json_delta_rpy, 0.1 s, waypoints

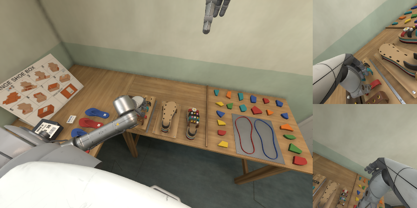R 545 70 623, 0 0 -100, 100 0 0, 104, tips 9 -10 133, 25 112 135, 7 113 135, -11 113 131. L 510 304 102, 6 0 -100, -99 -9 -6, 25, tips 15 -30 134, 26 -71 135, 6 -71 135, -11 -44 71. Base. Head 24 52. Camera 124 33 762, 56 25 -79, 41 -91 0

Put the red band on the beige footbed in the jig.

{"right": {"position": {"x": -0.3, "y": 0.3, "z": 0.0}, "rotation": {"roll": 0.1, "pitch": -0.1, "yaw": 0.0}}, "left": {"position": {"x": 0.0, "y": 8.4, "z": -12.7}, "rotation": {"roll": 0.4, "pitch": -0.1, "yaw": 4.7}, "thumb": {"thumb_x": -0.2, "thumb_y": 0.2, "thumb_z": 0.0}, "index": {"index_x": 0.1, "index_y": -0.2, "index_z": 0.1}, "middle": {"middle_x": 0.0, "middle_y": -0.2, "middle_z": 0.1}, "ring": {"ring_x": 0.0, "ring_y": 0.0, "ring_z": -0.3}}, "base": {"forward": -0.2, "left": 0.4, "turn_left": 0.0}}
